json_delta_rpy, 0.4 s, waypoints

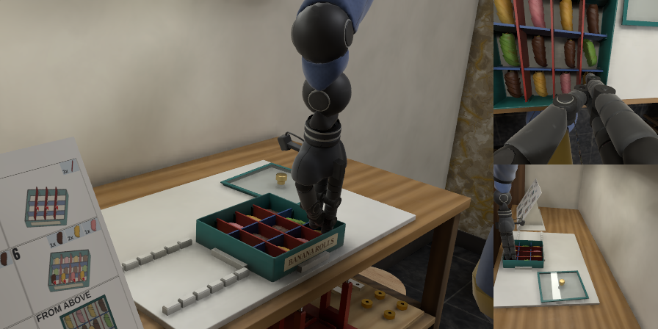R 550 -101 66, 14 -18 -97, -3 -98 18, 0, tips 0 24 174, 15 28 192, -15 26 191. Base. Camera -30 718 533, 63 -69 -34, -72 -69 5

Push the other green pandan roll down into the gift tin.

{"arm": {"position": {"x": 1.4, "y": -6.3, "z": 23.7}, "rotation": {"roll": 0.3, "pitch": 6.6, "yaw": 0.1}, "thumb": {"thumb_x": 0.0, "thumb_y": 19.1, "thumb_z": -13.9}, "index": {"index_x": 0.0, "index_y": -15.4, "index_z": -2.1}, "middle": {"middle_x": 0.0, "middle_y": -8.3, "middle_z": -1.1}}}
